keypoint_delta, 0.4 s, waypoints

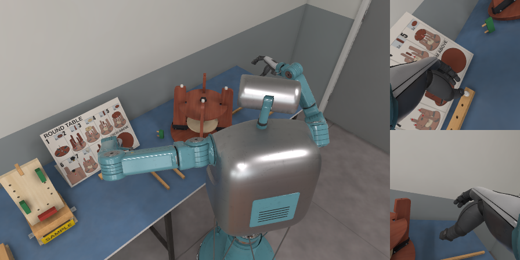R 340 837 1326, -59 74 31, -14 -47 87, 81, tips 15 -2 124, 21 95 126, 4 94 125. L -367 1136 979, 1 100 0, 21 0 -98, 20, tips 16 -29 124, 22 -64 125, 4 -64 125. Base. Camera 1216, 1 70 72, 100 -2 0

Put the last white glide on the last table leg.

R500500500499498505501503497t500500500i500500500m500500500 L493554494498500501497500501t499499501i500500500m500500500 B500500500
